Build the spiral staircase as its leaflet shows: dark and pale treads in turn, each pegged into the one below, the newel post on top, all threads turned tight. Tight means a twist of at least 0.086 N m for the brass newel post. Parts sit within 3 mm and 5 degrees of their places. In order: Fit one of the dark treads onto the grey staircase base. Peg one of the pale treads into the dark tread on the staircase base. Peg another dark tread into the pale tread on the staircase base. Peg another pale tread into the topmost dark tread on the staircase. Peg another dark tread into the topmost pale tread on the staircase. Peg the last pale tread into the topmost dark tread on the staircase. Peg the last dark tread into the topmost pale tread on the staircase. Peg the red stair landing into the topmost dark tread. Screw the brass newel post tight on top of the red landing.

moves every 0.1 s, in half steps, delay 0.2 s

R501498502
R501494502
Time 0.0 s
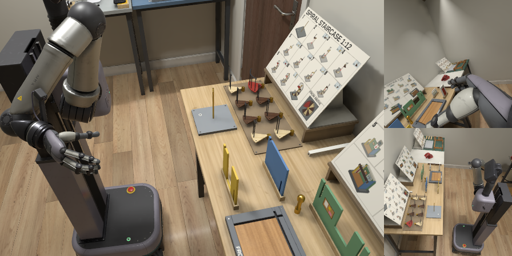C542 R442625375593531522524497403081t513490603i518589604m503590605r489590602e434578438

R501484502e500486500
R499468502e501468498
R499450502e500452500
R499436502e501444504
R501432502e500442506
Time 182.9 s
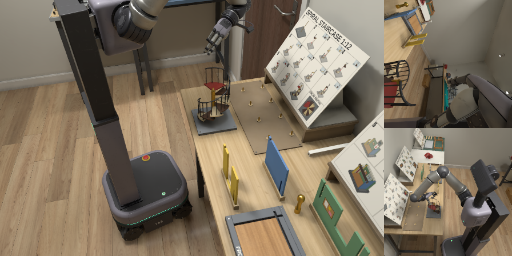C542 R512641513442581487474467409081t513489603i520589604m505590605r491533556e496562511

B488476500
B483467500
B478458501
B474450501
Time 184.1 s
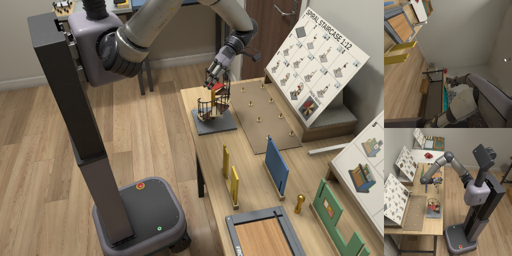C542 R511641457442581487475467409081t513489603i520589604m505590605r491533556e494563455

B478458500
B483466501
B487476501
B492486500
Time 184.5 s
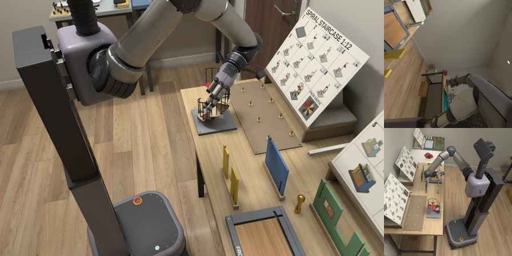C542 R510641435442581487474467409081t513489603i520589604m505590605r491533556e494562432

hold
hold
hold
hold
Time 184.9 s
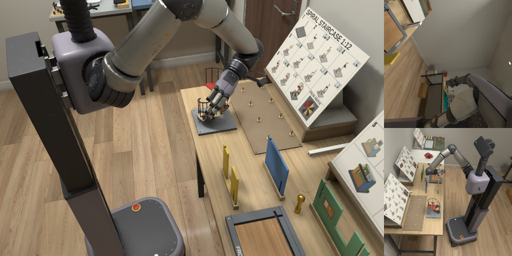C542 R510641425442581487475467409081t513489603i520589604m505590605r491533556e494562424

hold
hold
hold
hold
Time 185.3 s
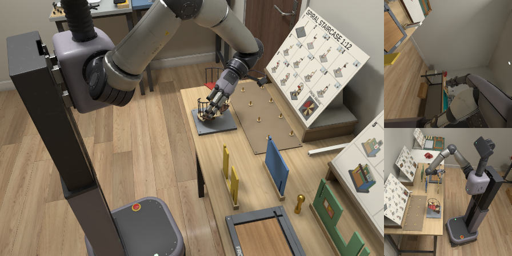C542 R510641426442581487475467409081t513489603i520589604m505590605r491533556e494562424

R499500502
R511504499507502496500
R530514497517504491500
R562528490535506481500
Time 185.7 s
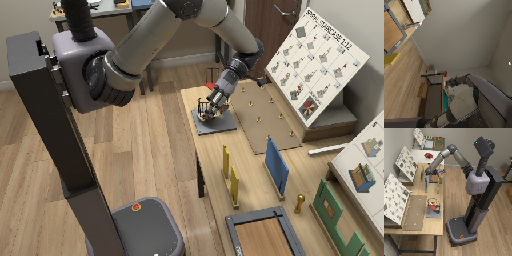C542 R510641426442581487475467409081t513489603i520589604m505590605r491533556e494563424

R596540479549510469500
R630550465561512458500
R656556443566516447500e524550382
R671558414567520439500
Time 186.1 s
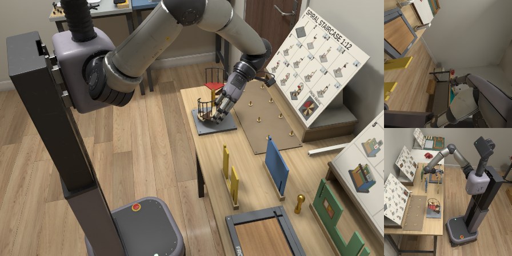C542 R518645425449586501470483406081t513489603i520589604m505590605r491533556e496564418

R674558384560522433500
R664558356550524432500
R642556339537526434500
R611552335525524441500
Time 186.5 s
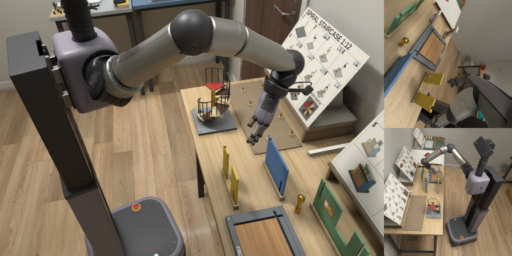C542 R544654415477590537462526411081t513489603i520589604m505590605r491533556e499573400

R580546349515522450500
R552536380507516463500
R529522421503512476500
R512510460
